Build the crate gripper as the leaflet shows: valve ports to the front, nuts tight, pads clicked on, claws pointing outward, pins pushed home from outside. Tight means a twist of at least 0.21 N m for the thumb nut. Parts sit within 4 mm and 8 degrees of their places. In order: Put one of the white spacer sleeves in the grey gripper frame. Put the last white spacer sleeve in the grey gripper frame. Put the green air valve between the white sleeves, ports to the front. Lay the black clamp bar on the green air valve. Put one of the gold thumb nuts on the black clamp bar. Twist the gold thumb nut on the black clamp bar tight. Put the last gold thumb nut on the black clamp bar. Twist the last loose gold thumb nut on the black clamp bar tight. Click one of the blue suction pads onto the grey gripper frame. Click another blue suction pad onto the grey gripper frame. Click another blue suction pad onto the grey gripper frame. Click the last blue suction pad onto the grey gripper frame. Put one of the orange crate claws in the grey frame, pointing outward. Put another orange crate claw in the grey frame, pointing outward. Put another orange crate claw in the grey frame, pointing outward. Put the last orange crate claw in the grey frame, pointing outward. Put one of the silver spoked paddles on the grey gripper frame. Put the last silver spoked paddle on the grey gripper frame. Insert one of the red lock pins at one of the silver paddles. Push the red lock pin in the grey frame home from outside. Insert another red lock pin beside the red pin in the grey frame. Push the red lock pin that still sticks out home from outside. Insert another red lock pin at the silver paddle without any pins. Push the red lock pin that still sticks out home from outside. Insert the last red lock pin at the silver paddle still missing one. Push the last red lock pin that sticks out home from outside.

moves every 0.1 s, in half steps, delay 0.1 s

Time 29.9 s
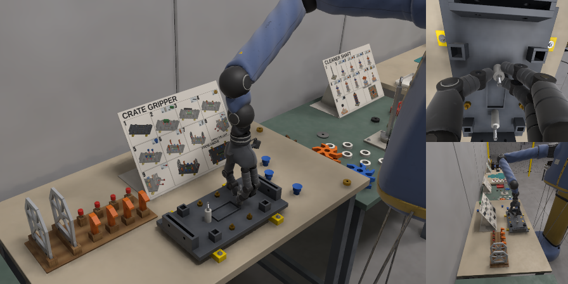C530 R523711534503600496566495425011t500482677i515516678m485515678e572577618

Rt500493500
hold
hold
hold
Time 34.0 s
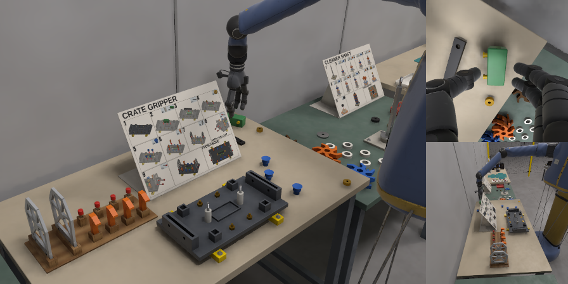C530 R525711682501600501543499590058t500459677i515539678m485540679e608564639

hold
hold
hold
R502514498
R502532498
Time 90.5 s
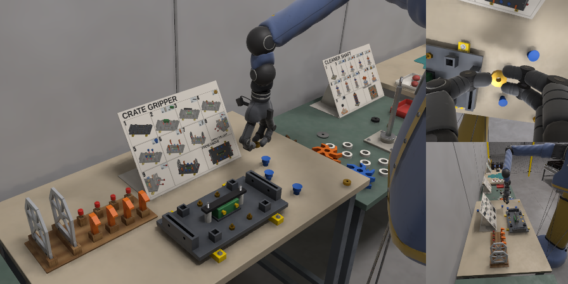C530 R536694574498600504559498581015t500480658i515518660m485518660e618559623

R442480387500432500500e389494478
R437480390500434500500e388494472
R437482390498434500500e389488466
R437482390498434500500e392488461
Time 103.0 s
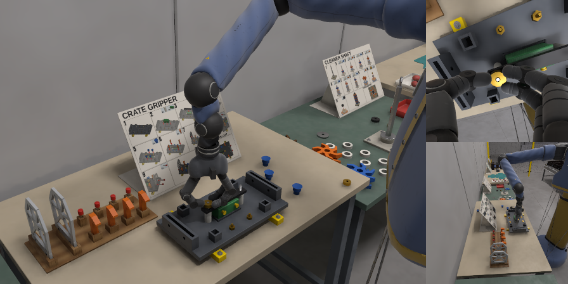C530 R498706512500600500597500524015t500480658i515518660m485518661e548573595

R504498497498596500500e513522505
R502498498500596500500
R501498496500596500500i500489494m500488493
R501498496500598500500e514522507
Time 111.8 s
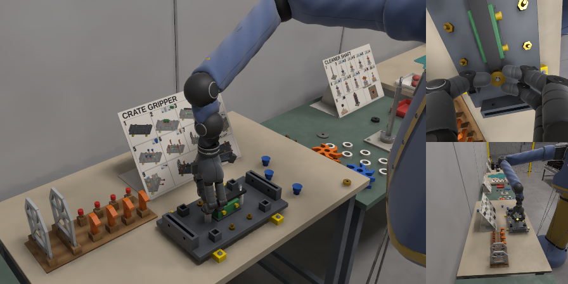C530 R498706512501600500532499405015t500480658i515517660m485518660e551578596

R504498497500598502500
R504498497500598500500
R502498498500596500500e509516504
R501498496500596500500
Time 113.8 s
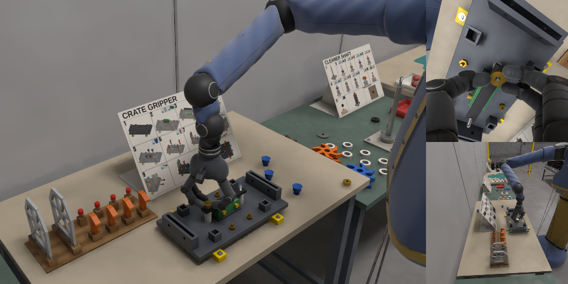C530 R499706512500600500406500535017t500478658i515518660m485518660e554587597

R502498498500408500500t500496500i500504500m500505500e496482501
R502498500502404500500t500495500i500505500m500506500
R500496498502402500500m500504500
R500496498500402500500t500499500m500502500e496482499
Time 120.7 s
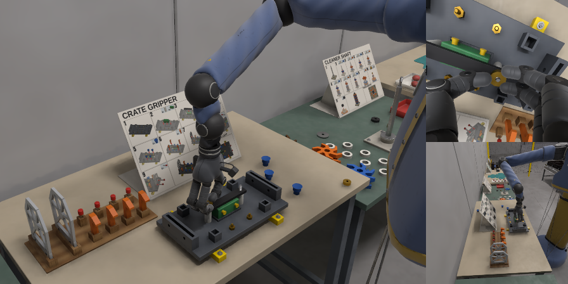C530 R499707512500600500442500419014t500480658i515516660m485516660e552582597

R501498496498596500500e511516504
R501498496498596500500
R501496496500596500500
R501496496500596500500e509518502
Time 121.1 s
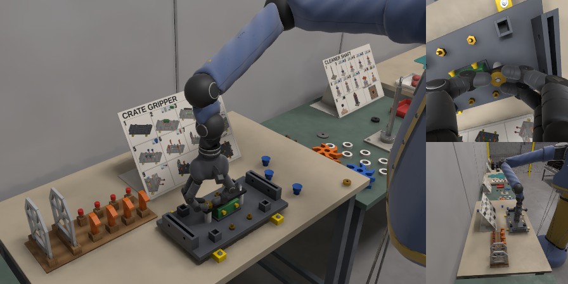C530 R499707512500600500403500477014t500480658i515516660m485516660e554585597

R501498496500596500500
R501498496500590502500
R501496496500556502500
R502496498500522500500
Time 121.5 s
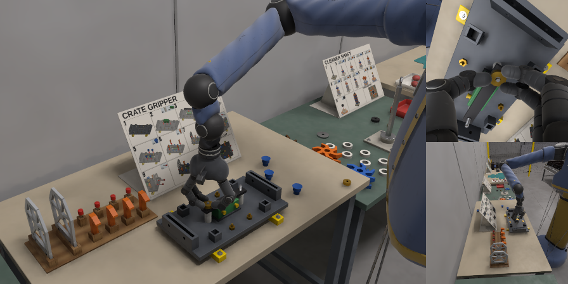C530 R499707512500600500409500541014t500480658i515516660m485516660e555589597

hold
hold
R502498498500486502500t500507497i500494496m500493496e494474501
R502498498500468502500t500502499i500498499m500497499e488456502
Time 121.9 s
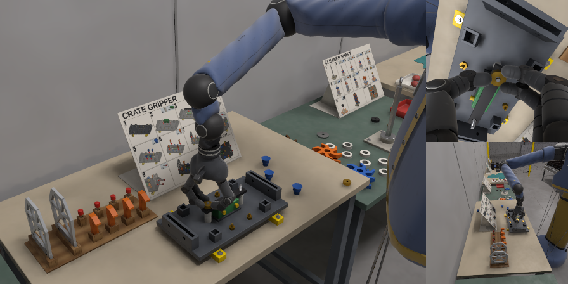C530 R499707512500600500410500544014t500480658i515516660m485516660e555590597

R502496498500440500500t500499500i500501500m500501500
R502496498500414500500t500498500i500502500m500502500e496478501
R502498498500402500500t500497500i500503500m500503500
R502498498500400500500t500496500i500504500m500504500e496480501
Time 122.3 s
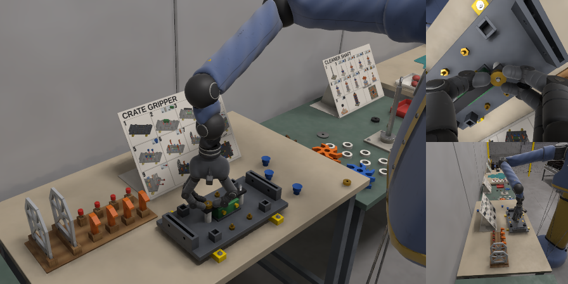C530 R499706512500600500400500496018t500478659i515518660m485518661e552582597

R502498498502400500500t500494501i500507500m500508500
R500496498502400500500t500496500i500505499m500507499
R500496498502400500500t500499500i500503500m500504500e494480499
R500496498500400500500
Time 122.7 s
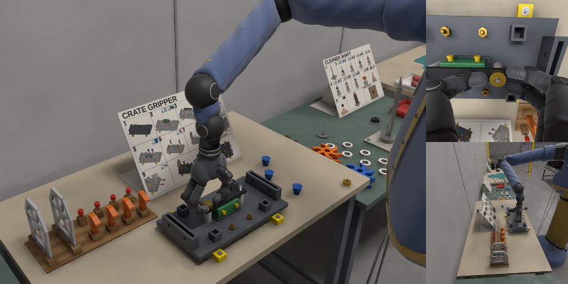C530 R499707512500600500429500430030t500473659i515524660m485525660e550579596

R502498498500402500500m500499500
R500498500502404500500t500501500e494480499
R500496500502408500500
R500496498500410500500e502496502
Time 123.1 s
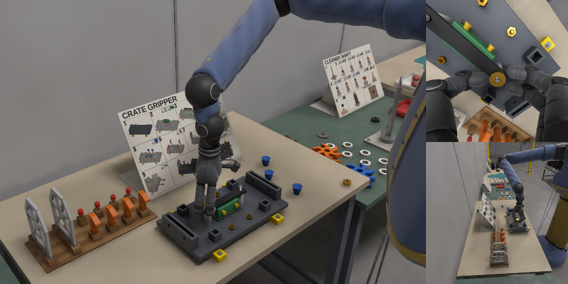C530 R499707513500600500493500400029t500474659i515525660m485525660e549574595

R501498496500408500500
R502498498502402500500
R501498496502400500500
R499496496500400500500e493478497
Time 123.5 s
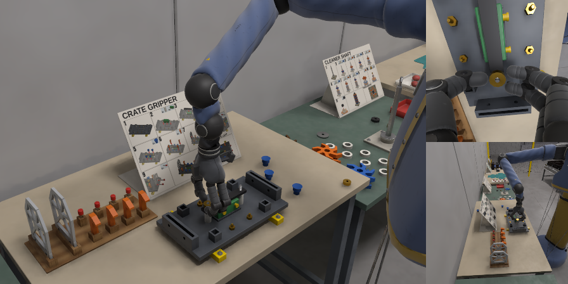C530 R499707512500600500559500419028t500474659i515525660m485525660e547572595

R499496496500402500500
R499496496500402500500
R502498498502400500500e491482494
R502498498502400502500
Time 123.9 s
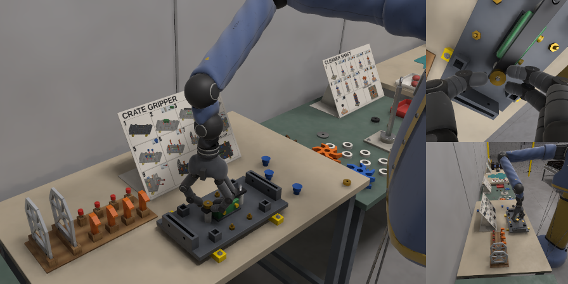C530 R498707512501600500598499479028t500474659i515525660m485525660e545568593

R501498496500400500500e491476494
R503496495500402500500
R503496495500402500500
R502496498502402500500e490476492
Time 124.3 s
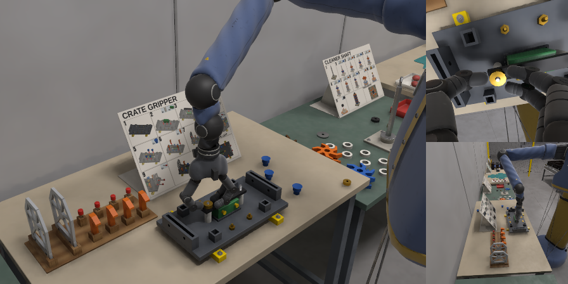C530 R498707512500600500586500550028t500474659i515525660m485525660e543563591

R502498498502400500500
R501498496500400500500e487474488
R504496497500400500500
R504496497500400500500
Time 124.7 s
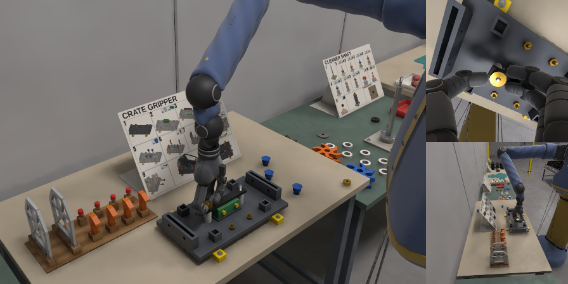C530 R498707512500600500529500596028t500474659i515525660m485525660e540557589

R504496497500402500500
R504498497502404500500e490476490
R502498498502434500500
R499496496500472500500
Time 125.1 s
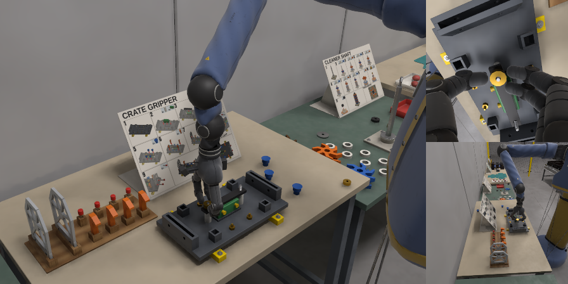C530 R499707512500600500461500592028t500474659i515525660m485525660e537552587

hold
hold
Rt500502500i500497500m500497500
Rt500510500i500495500m500490500
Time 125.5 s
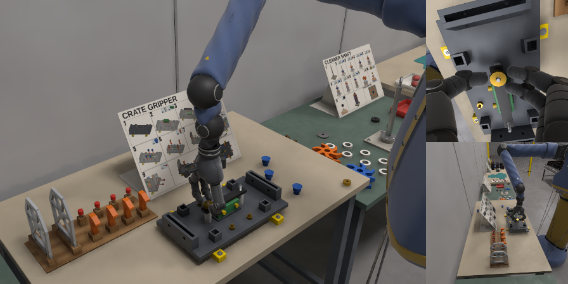C530 R499706512500600500456500590028t500474659i515525660m485525660e537551586

Ri500495500m500495500e508518509
Rt500499500i500495500m500495500
Ri500498499m500500499
R500498500500510500500t500503497i500496498m500495498e510522510
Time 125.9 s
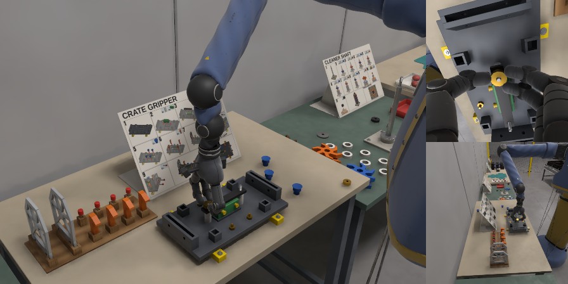C530 R499706512500600500456500590019t500478659i515520661m485520661e538553587

R502498498500526500500t500511494i500493496m500491495e515530515
R502498498500554500500t500514493i500491496m500489495
R501498496500580500500t500512494i500493496
R502498498500594500500t500512494i500491496m500490495
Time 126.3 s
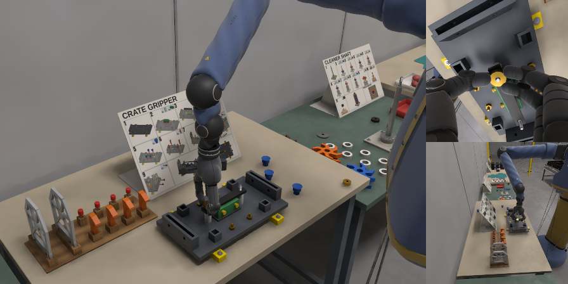C530 R499707512500600500483500599017t500479658i515519660m485518660e540557589

R502498498500596500500t500513493i500489495m500489494
R502498498500598500500t500514493m500488494e513522512
R502498498498598502500t500515492i500487494m500487493
R502498498500596502500
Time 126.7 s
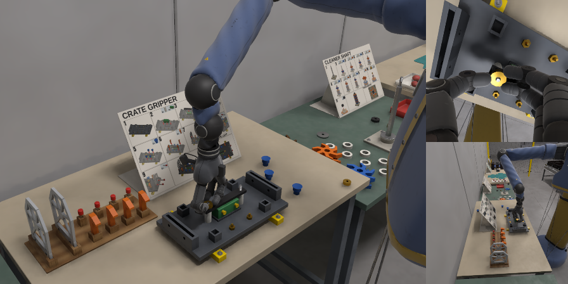C530 R498707512500600500552500586016t500479658i515519660m485518660e542563591

R502498500500598500500e515526511
R502498498498598500500
R502498498498598500500e517522513
R502498500498598500500
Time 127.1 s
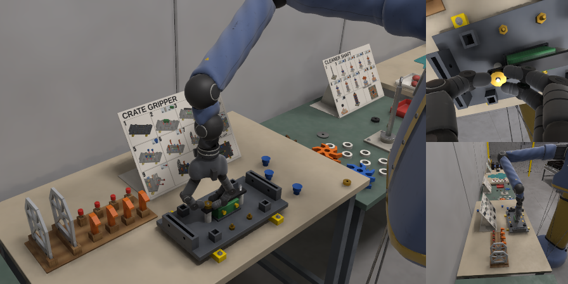C530 R498707512500600500595500530016t500479658i515519660m485518660e545568593

R504498499500596500500
R504496497500596500500e514522509
R504498497500598500500
R504498497498596502500e509510504
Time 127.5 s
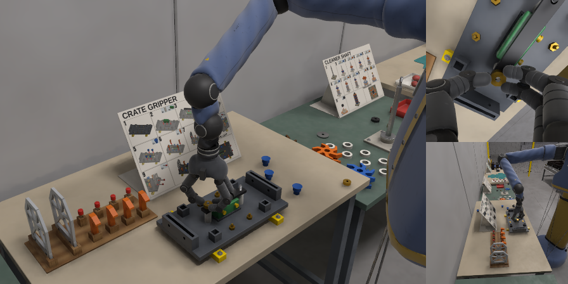C530 R498707512501600500592499460016t500479658i515519660m485518660e547572594

R504496497498592502500e507500505
R504498497500592500500
R504498497500594500500
R504498497498596502500e516518509
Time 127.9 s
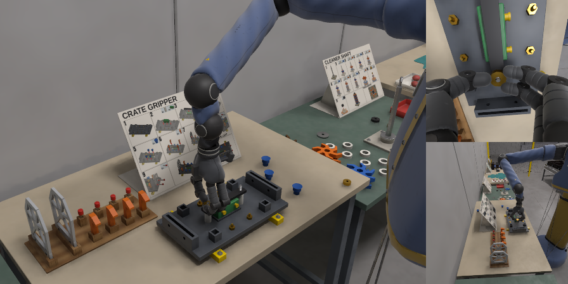C530 R498707513501600500545500411016t500479658i515519660m485518660e548574595

R504498497498596502500
R503498495500596500500
R503496495500598500500e511520506
R503496495500598500500
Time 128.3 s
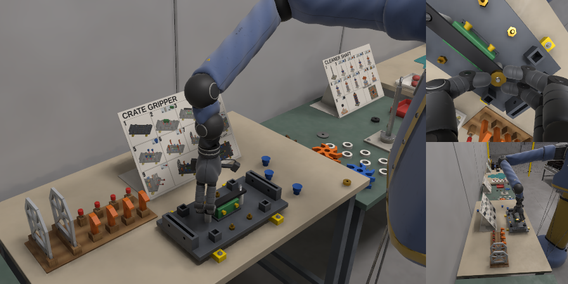C530 R499707513501600500475500403016t500479658i515519660m485518660e550578596

R503498495500598502500
R501498496500598502500e511518506
R501496496500596500500
R501496496500584500500
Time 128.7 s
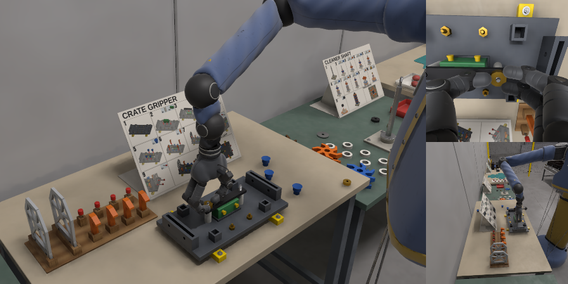C530 R499707512500600500417500444016t500480658i515519660m485518660e552582597

R501496496500550500500
Rt500514493m500486493
Ri500488494m500487493
Rm500486493
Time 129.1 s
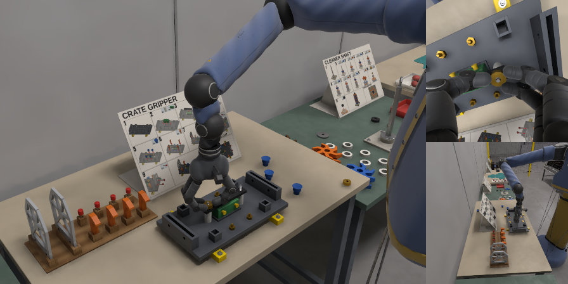C530 R499707512500600499404500471016t500480658i515518660m485518660e553584597

R502496498502506502500e498492500
R502496498502518502500m500486492e492476500
R502498498500534500500e491476498
R500498498500560500500
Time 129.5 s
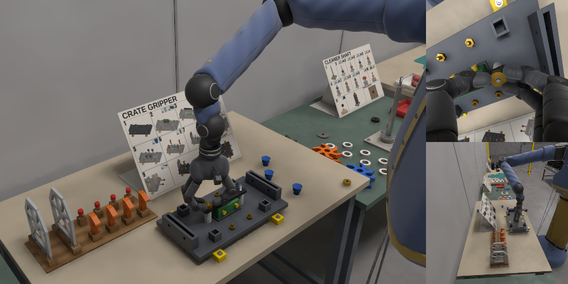C530 R499707512500600500402500479016t500480658i515518660m485518660e552582597

R502496498500570500500e507506505
R502496500500546500500
hold
Rt500512494i500491495
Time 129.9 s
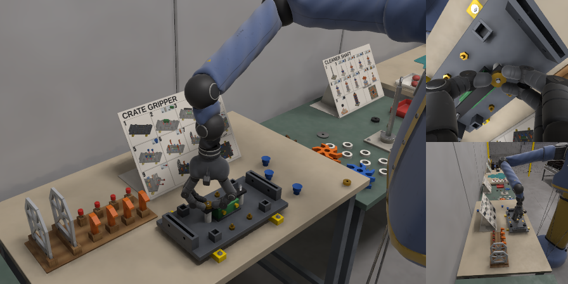C530 R499707512500600500401500516014t500480658i515517659m485518660e552582596

hold
R502496500500496500500t500508497i500494497m500491496
R502496500500486500500t500502499i500499499m500498499
R500496502502466502500t500499500i500501500m500501500
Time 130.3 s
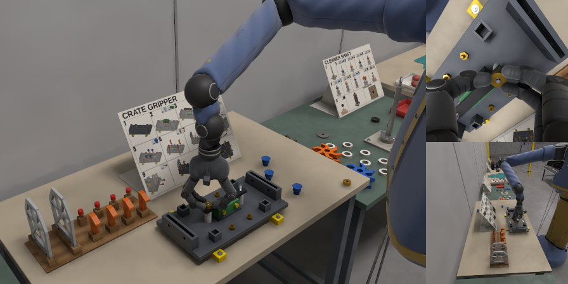C530 R499707512500600499401501513014t500480658i515517660m485518660e552582596

R500498502502438502500t500497500i500502500m500502500e498490500
R500498500502418500500t500497500i500503500m500503500
R502498498502408500500t500495500i500505499m500506499e494480499
R502498498500408500500i500505499
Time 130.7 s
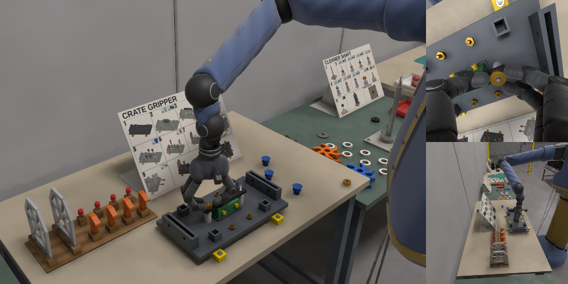C530 R499707512500600500406500466021t500477658i515520660m485521661e551580596

R500496498500408500500t500498500
R502498500502420500500m500501500e496488499
R502496498502454500500i500501501
R502496498500486500500i500500501
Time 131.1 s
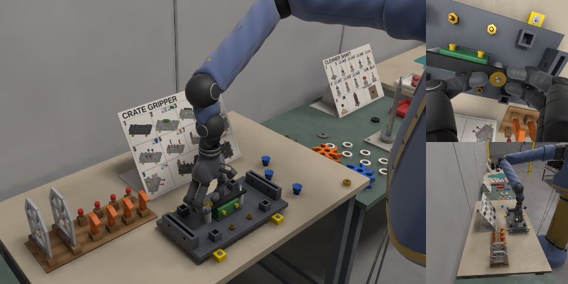C530 R499707512500600500442500418028t500474658i515525659m485525660e549576596

hold
R502498498500500500500
hold
hold
Rt500506500i500495500m500494500
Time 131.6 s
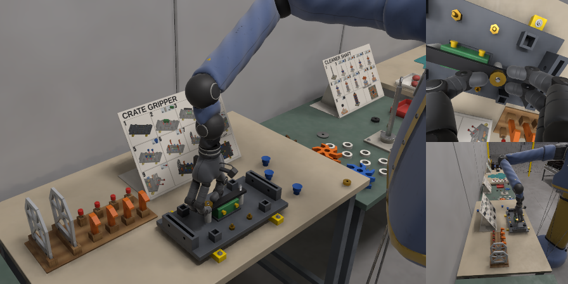C530 R499707512500600500444500417028t500474658i515525660m485525660e549575596

Rt500510500m500490500
Rt500504500i500495500m500495500
Rt500497500i500495500m500499500
R499498496500504500500i500495500
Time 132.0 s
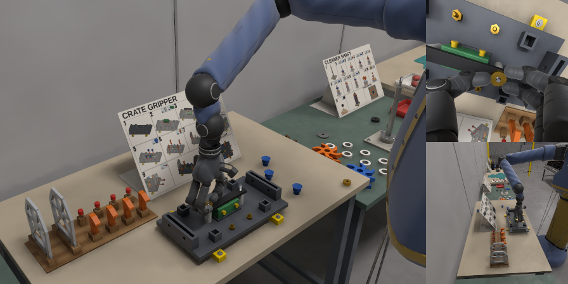C530 R499707513500600500444500417019t500478659i515520660m485520661e549575596

R501498496500516500500t500500499i500499499m500498499
R502498498500534500500t500508496i500495497m500493497
R502498500500560500500t500513494i500493495m500490495e507510503
R502498498500568500500t500513494i500491495m500489495
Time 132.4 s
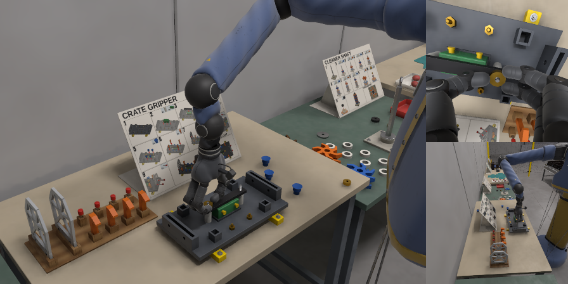C530 R499707512500600500430500428017t500478658i515517659m485519660e550576596

R502496498500544500500t500512494i500490495m500487494
R502496498500516500500t500512494i500489494m500486493
hold
hold
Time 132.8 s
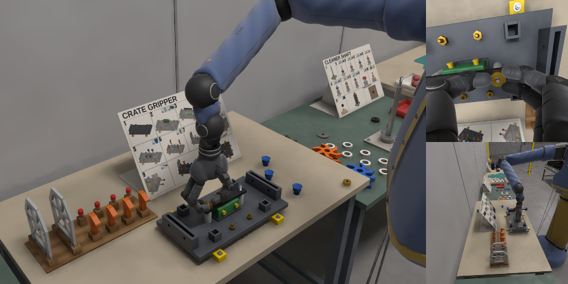C530 R499707512500600500414500449015t500480657i515517660m485519660e550578596

R500498498500514500500
R500498498500532500500
R502498498500556502500e507510503
R502498498500572500500
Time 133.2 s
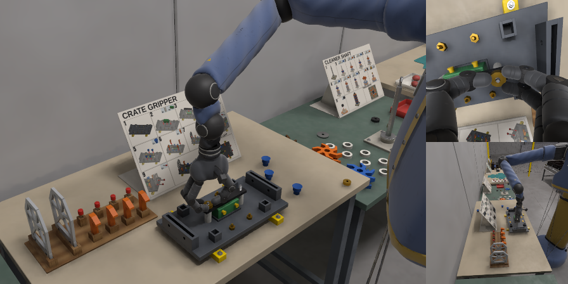C530 R499707512500600499407500463015t500480657i515517659m485519660e551579596

R502498500500552500500
R500498500500522500500
hold
Rt500511494i500491495m500485492
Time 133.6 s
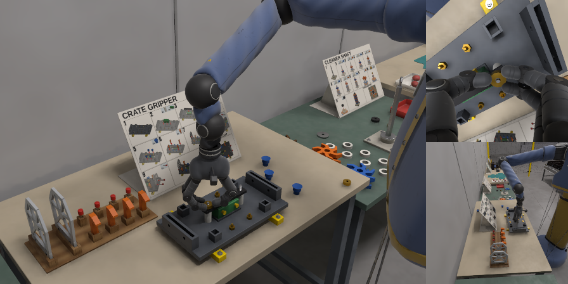C530 R499707512500600500400500491015t500480657i515516660m485519660e551580596

R500498500500504500500
R500498500500516500500
R502498500500532500500
R502498500500558500500e507508503
R500498502500574500500
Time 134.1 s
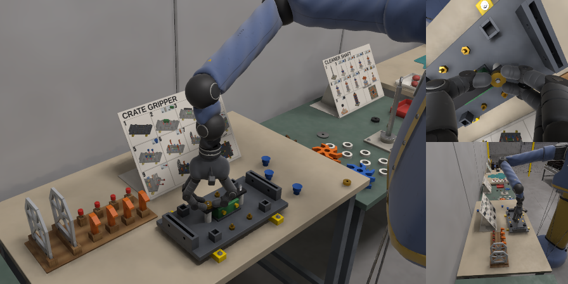C530 R499707512500600499400500501015t500480657i515515660m485520660e552581597

R500496502500552500500t500510496i500494496
R503496504500522500500
Ri500498497m500485492
Rt500509496i500499498
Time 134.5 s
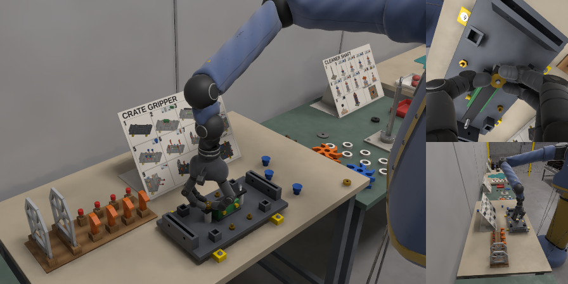C530 R499707511500600500406500535013t500480657i515511659m485520660e552583596

Rt500507497m500489495
Rt500502499i500500499m500496498
Rt500499500i500501500m500501500
Rt500498500i500502500m500502500
Rt500496500i500504500m500503500
Rt500495500i500505500m500503500
Rt500494500i500514501m500506499
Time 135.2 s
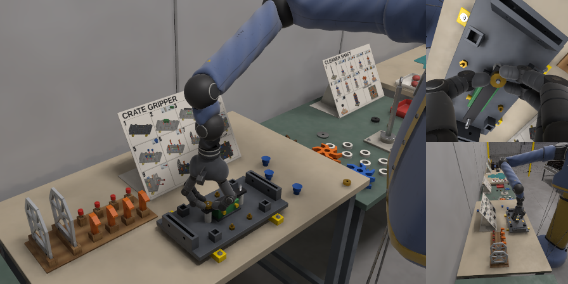C530 R499707511500600500407500536019t500477658i515513658m485523661e552583596

Rt500496501i500516502m500503500
Rt500498501i500516502m500501499
R502498498500500500500i500506501
Ri500499501
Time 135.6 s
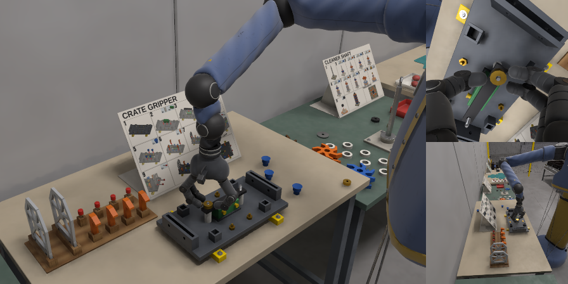C530 R499707512500600500407500536033t500472658i515529660m485527660e553583597

hold
Ri500497500
hold
hold
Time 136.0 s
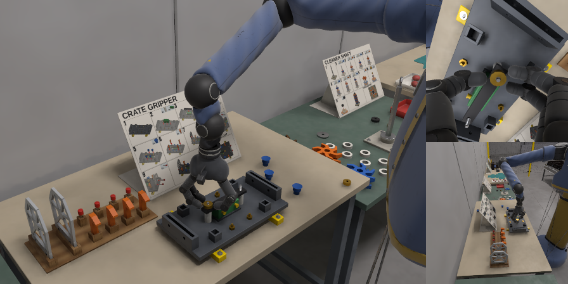C530 R499707512500600500407500536032t500472658i515527660m485526660e552583597

R502472498t500498500i500502500m500502500
R504444499500498500500
R520418508500488500500e518450519
R542414518502474500500e535442532
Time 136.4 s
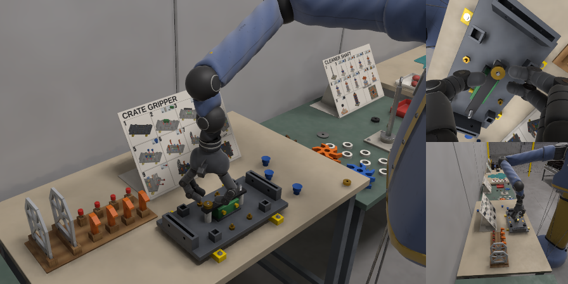C530 R500699512500600500406500535035t500471659i515528660m485528660e553580598

R572440534502454500500e565458546
R598478549502438498500e589476555
R612502557500430498500e599464555
R612510557500428498500e605470552
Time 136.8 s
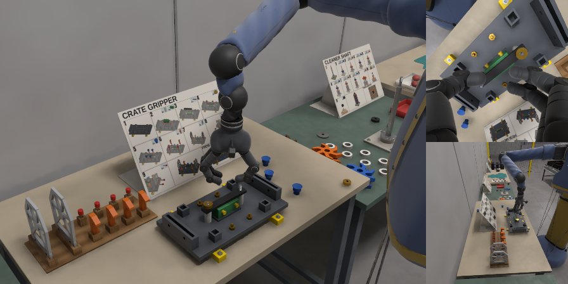C530 R516690521499600500400499499035t500470659i515528660m485528660e565571606

R611514555502428498500e612488550
R611516555502428498500
R605512552502434500500
R597512547502438498500
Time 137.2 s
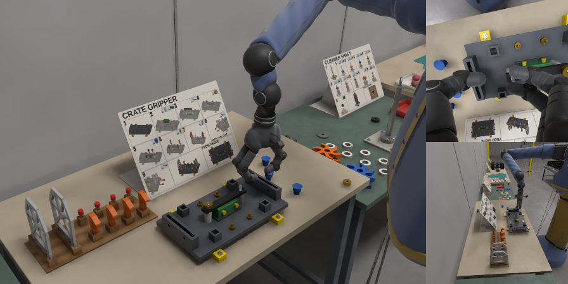C530 R539693533499600500414499448035t500470659i515528660m485528660e589567616

R596510548502438498500
R600512549502436500500
R605512552502434500500
R605512552502434500500
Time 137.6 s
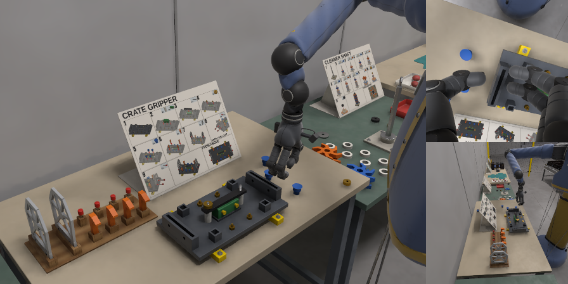C530 R561696544500600500447500415035t500470659i515528660m485528660e616568622

R600510551502434498500
R600512549502436498500
R596512548500438500500
R595510546500438500500
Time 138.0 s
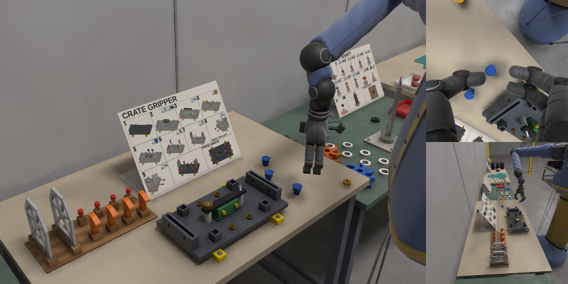C530 R582699555500600500492500400035t500470659i515528660m485528660e649568622

R595510546502440500500
R593510544502440500500
R593512546502440500500e642480446
R589522545502442500500e626482448
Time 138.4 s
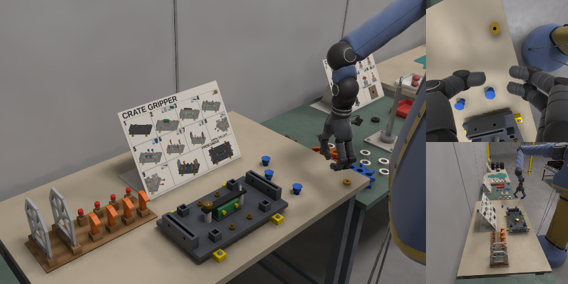C530 R602701565500600500537500407035t500470659i515528660m485528660e680564615

R577548539500450500500e586484462
R563568530500460500500
R537570519500476500500
R514556507502490500500e486510509
